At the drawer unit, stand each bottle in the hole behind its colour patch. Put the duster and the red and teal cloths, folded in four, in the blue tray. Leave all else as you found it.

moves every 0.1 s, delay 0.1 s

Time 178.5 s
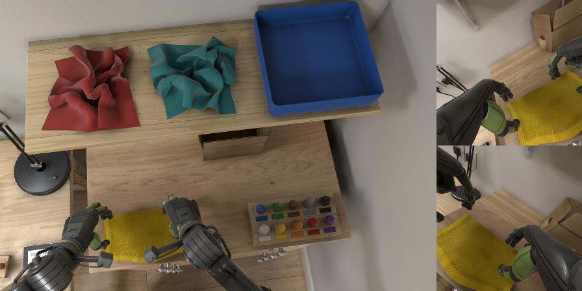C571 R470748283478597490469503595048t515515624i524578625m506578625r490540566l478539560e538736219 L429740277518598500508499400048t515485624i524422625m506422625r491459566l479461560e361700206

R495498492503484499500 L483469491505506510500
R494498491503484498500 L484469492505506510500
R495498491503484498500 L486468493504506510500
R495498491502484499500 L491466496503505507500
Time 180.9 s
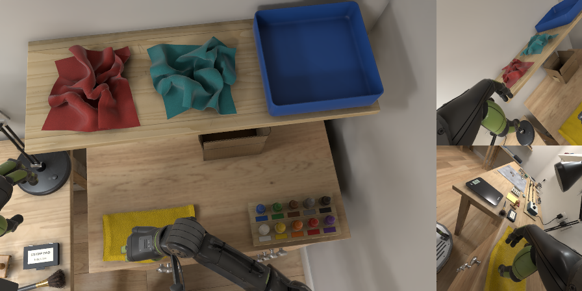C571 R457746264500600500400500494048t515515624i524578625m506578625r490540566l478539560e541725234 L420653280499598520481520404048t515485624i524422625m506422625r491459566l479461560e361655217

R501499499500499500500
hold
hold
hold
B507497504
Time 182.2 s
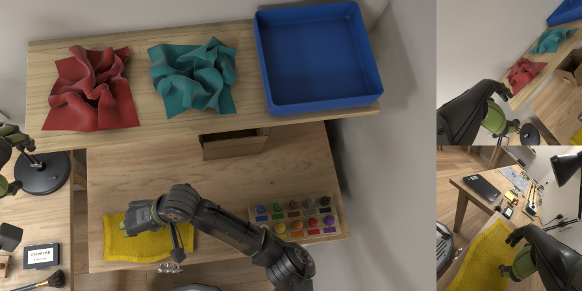C571 R455746278500600499401500487048t515515624i524578625m506578625r490540566l478539560e540724252 L417653293497598520487519403048t515485624i524422625m506422625r491459566l479461560e362654225

hold
hold
hold
hold
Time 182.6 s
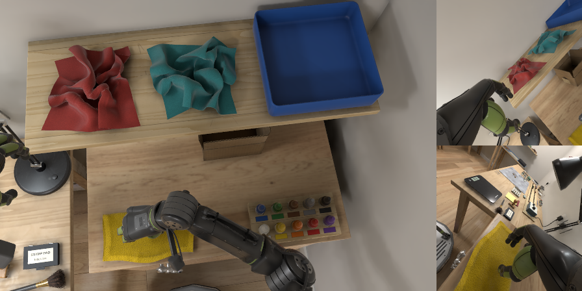C571 R454746276500600500401500487048t515515624i524578625m506578625r490540566l478539560e540724252 L416652290498598520487520403048t515485624i524422625m506422625r491459566l479461560e362655225

hold
hold
R500502498 L501499498
R500507500
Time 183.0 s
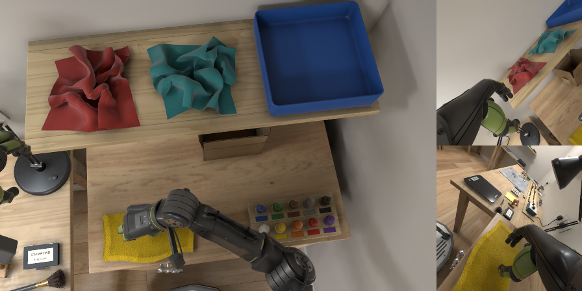C571 R454745276500600500401500487048t515515624i524578625m506578625r490540566l478539560e540724252 L417652290498598521487520403048t515485624i524422625m506422625r491459566l479461560e362655225

R500512500500501500500 L501500501
R500515499
R500516498
R500515498500501500500
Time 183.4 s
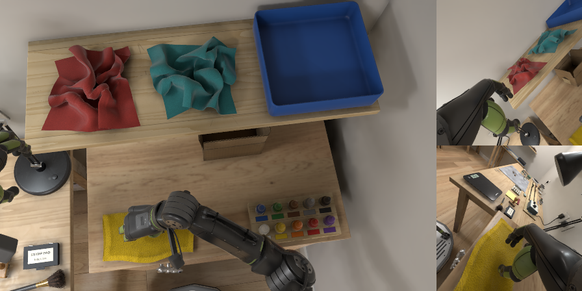C571 R454750276500600500401500488048t515515624i524578625m506578625r490540566l478539560e540726250 L416652291498598520487520403048t515485624i524422625m506422625r491459566l479461560e362655225

R501511498
R501506499
R501502500
hold
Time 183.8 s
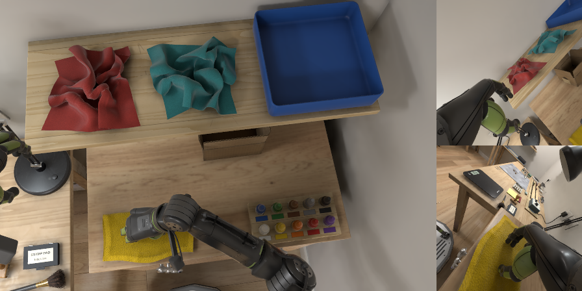C571 R454756276500600500401500489048t515515624i524578625m506578625r490540566l478539560e541727248 L417652291498598520487520403048t515485624i524422625m506422625r491459566l479461560e362655225

R500499499
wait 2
R501499499
R501500499
R501501499
R501502499
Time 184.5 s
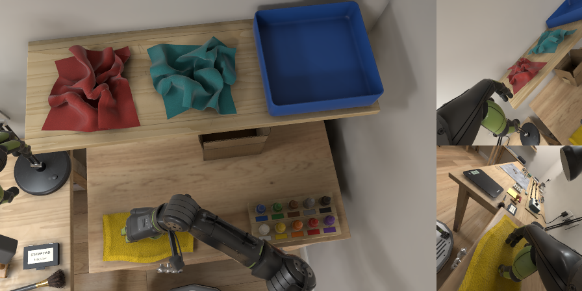C571 R454756276500600500401500488048t515515624i524578625m506578625r490540566l478539560e541728248 L416652291498598520487520403048t515485624i524422625m506422625r491459566l479461560e362655225

R501503499
R501503499
R501503499
hold
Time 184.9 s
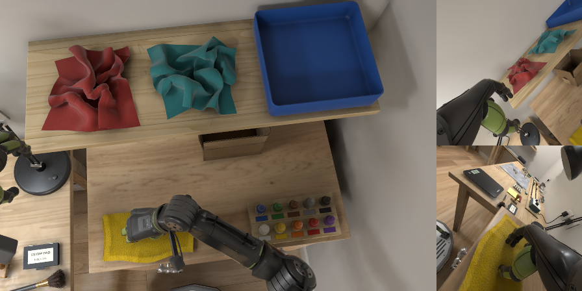C571 R454757276500600500401500488048t515515624i524578625m506578625r490540566l478539560e541728248 L417652291498598520487520403048t515485624i524422625m506422625r491459566l479461560e362655225

R501502499500500500500
hold
hold
R501503499
Rt500501500m500501500
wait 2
Rt500506500i500495500m500496500
R501502499t500505500
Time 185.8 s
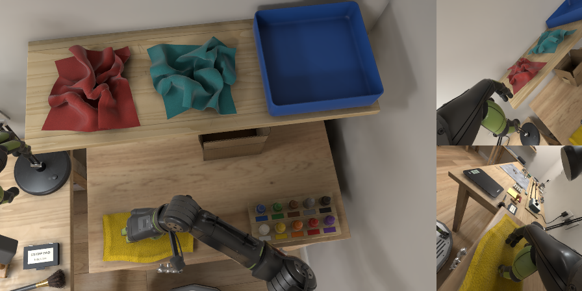C571 R454757276500600500401500488048t515515624i524578625m506578625r490540566l478539560e541728248 L417652291498598520487520403048t515485624i524422625m506422625r491459566l479461560e362655225

Rt500505500i500495500m500496500
Rt500505500i500495500m500496501
Ri500495500m500496501
Rt500505500i500495500m500495500
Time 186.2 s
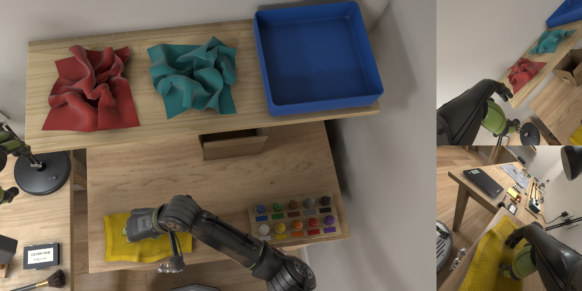C571 R453757276500600500401500488040t515519625i524573625m506574625r490540566l478539560e541728248 L416652291498598520487520403048t515485624i524422625m506422625r491459566l479461560e362655225

Rt500505500i500494500m500494500
Rt500505500i500494500m500495500
Rt500506500i500494500m500495500
Rt500506500i500494500m500495500
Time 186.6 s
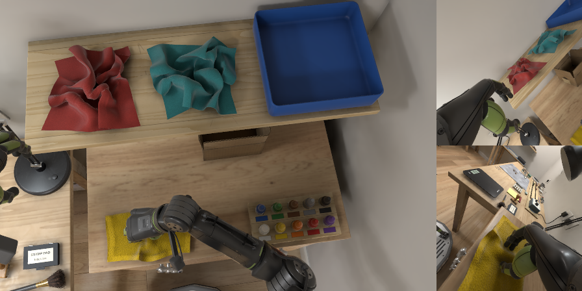C571 R453757276499600500401499488030t515522625i524567626m506567625r490540566l478539560e541728248 L417652291498598520487520403048t515485624i524422625m506422625r491459566l479461560e362655225

Rt500506500i500494500m500495500
Rt500507500i500493500m500495500
Rt500507499i500493499m500495500
Rt500508499i500493499m500495500
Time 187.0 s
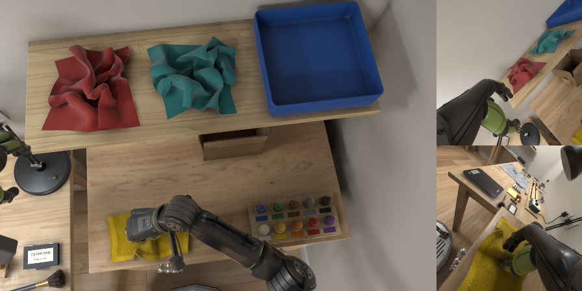C571 R453757276500600500401500488018t515528625i524560626m506562625r490540566l478539560e541728248 L417652291498598520487520403048t515485624i524422625m506422625r491459566l479461560e362655225

Rt501507500i500493500m500495500
Rt501506500m500494500
Rt501502499i499492499m500494499
Rm500493499
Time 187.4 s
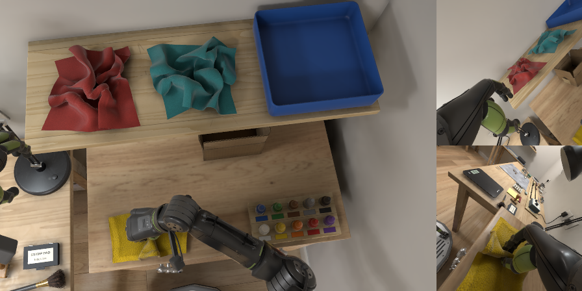C571 R453757276499600500401499488009t514531626i525555627m507557626r490540566l478539560e541728248 L416652291498598520487520403048t515485624i524422625m506422625r491459566l479461560e362655225

Ri499497499m500493499
Ri499498499m499493499
Rt502515496i498492497m499494496r500500499l500500499
Rt503526491i496487495m498490493r500500497l500500497
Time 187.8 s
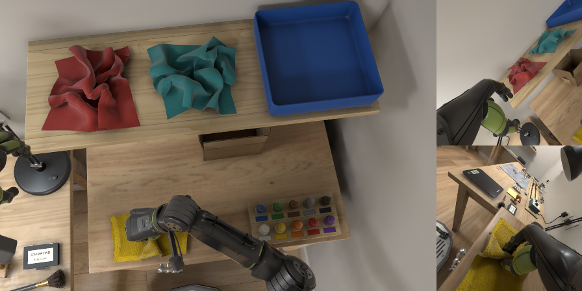C571 R453757276499600500401499488008t514529625i524552626m507553627r490540566l478539560e541728248 L416652291498598520487520403048t515485624i524422625m506422625r491459566l479461560e362655225

Rt504535486i495483493m498486491l501500497
Rr500500497
Rr500500497l501501498
Ri497484493l500500498
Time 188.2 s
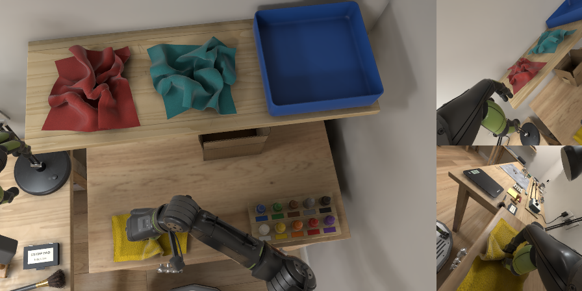C571 R453757276500600500401500488004t514531625i522550625m508552625r490540563l479540557e541728248 L417652291498598520487520403048t515485624i524422625m506422625r491459566l479461560e362655225

Rt505534486r500500497l500500498
Rl500500498
Rr500501497l500501498
Rl500501498
Rl500501498
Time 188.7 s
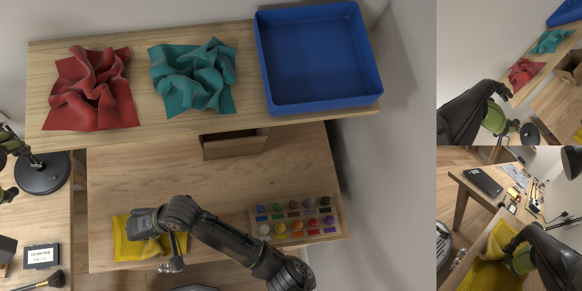C571 R453757276500600500401500489004t514531625i523549625m509552625r490540559l479540553e541728248 L416652291498598520487520403048t515485624i524422625m506422625r491459566l479461560e362655225

Rr500501499
Rl500501499
Rr499501499
Rr499501499
Rr500501499
Rr500501499
hold
R502503499
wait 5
R501497500
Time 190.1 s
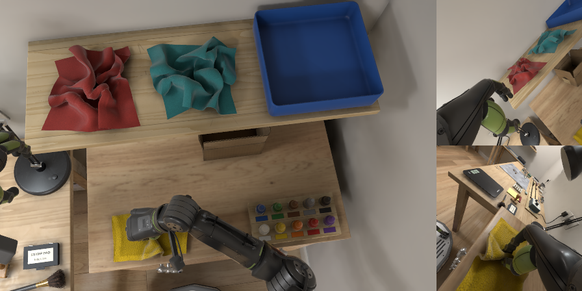C571 R453757276500600500401500488004t514531625i523549625m509552625r490543556l478542551e541728248 L416652291498598520487520403048t515485624i524422625m506422625r491459566l479461560e362655225

R502494500
R501489500m496486492
R501482501
R500475501
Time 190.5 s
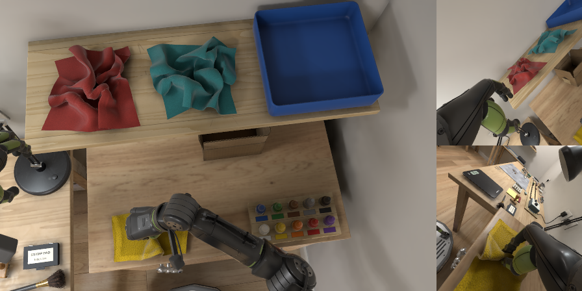C571 R454754277500600500401500489004t514531625i523549625m508552625r490543556l478542551e541727249 L416652291498598520487520403048t515485624i524422625m506422625r491459566l479461560e362655225

R500473501m497485492
R500475501
R500480500
R501486500t505535486i495484492
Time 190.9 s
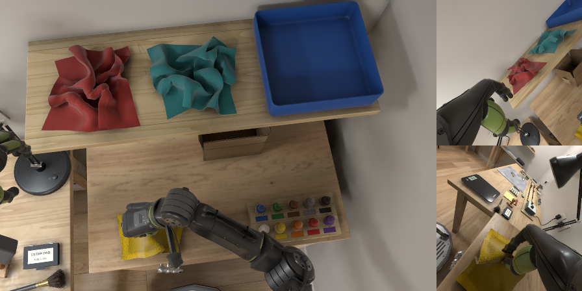C571 R453744277500600500401500488004t514531625i523549625m508551625r490543556l478542551e539724252 L417652291498598520487520403048t515485624i524422625m506422625r491459566l479461560e362655225

R501491500
hold
Rt504535485m496484491
R501499499i492484493
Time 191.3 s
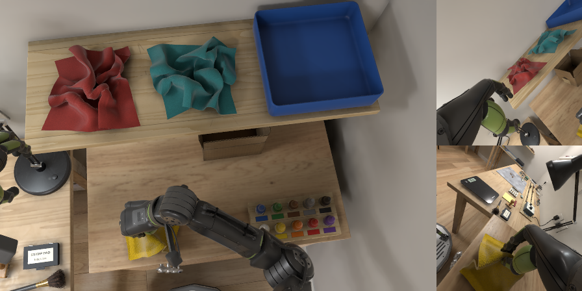C571 R453741278500600500401500489004t515531625i526549625m509552626r490543556l478542551e539722254 L417652291498598520487520403048t515485624i524422625m506422625r491459566l479461560e362655225

hold
hold
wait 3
R501494500
R500489500
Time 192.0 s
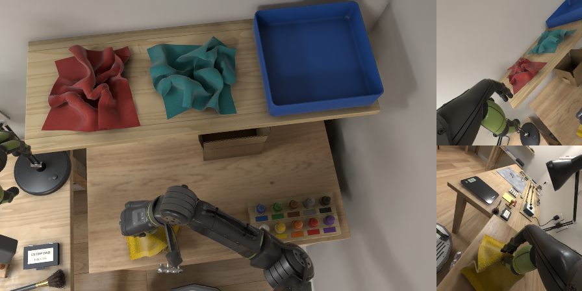C571 R453741278500600500401500488004t514531625i526548625m507552626r490543556l478542551e539722254 L416652291498598520487520403048t515485624i524422625m506422625r491459566l479461560e362655225

R500482500
R500477501
R500472502
R500469502
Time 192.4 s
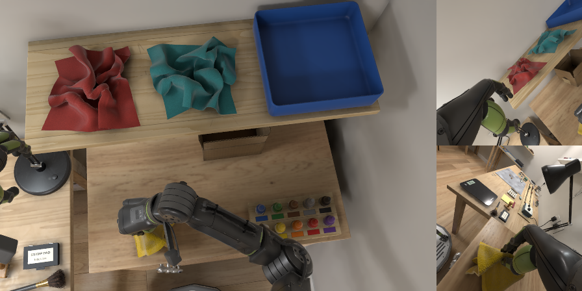C571 R453734278500600500401500488004t514531625i526548625m507552626r490543556l478542551e538720257 L417652291498598520487520403048t515485624i524422625m506422625r491459566l479461560e362655225

R500471501
R500476500
R501483501
R501489501
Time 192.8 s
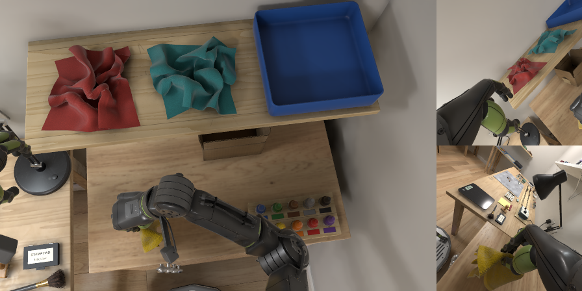C571 R453722279500600500401500488004t514531625i526548625m507552626r490543556l478542551e535714262 L416652291498598520487520403048t515485624i524422625m506422625r491459566l479461560e362655225

R501494500
hold
hold
hold
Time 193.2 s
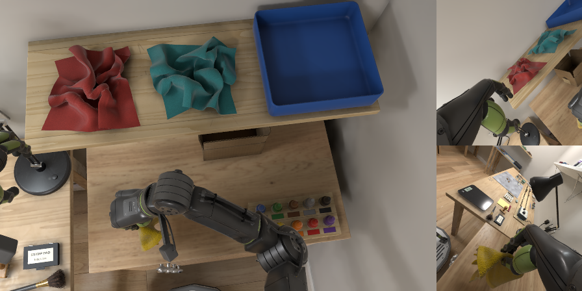C571 R453720280500600500401500488004t514531625i526548625m507552626r490543556l478542551e534713263 L416652291498598520487520403048t515485624i524422625m506422625r491459566l479461560e362655225

hold
hold
hold
hold
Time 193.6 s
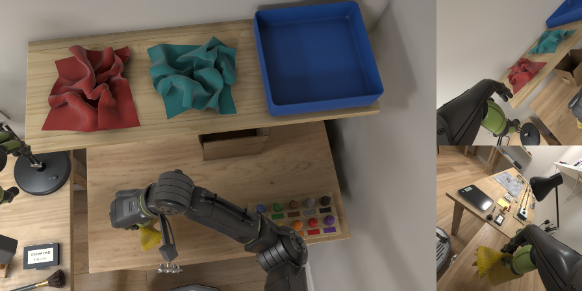C571 R453720280500600500401500488004t514531625i526548625m507552626r490543556l478542551e534713263 L416652291498598520487520403048t515485624i524422625m506422625r491459566l479461560e362655225

hold
hold
hold
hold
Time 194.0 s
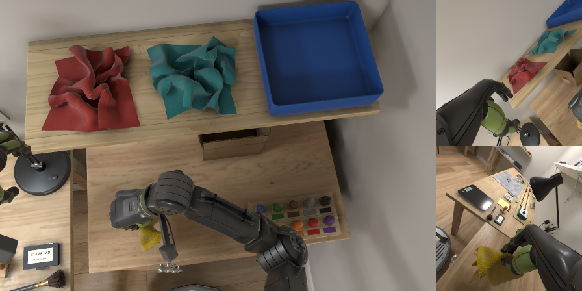C571 R453720280500600500401500488004t514531625i526548625m507552626r490543556l478542551e534713263 L416652291498598520487520403048t515485624i524422625m506422625r491459566l479461560e362655225

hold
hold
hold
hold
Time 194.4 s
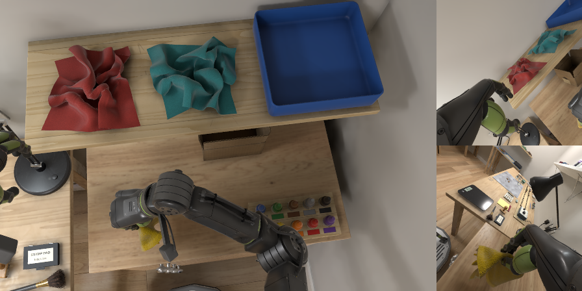C571 R453720280500600500401500488004t514531625i526548625m507552626r490543556l478542551e534713263 L416652291498598520487520403048t515485624i524422625m506422625r491459566l479461560e362655225

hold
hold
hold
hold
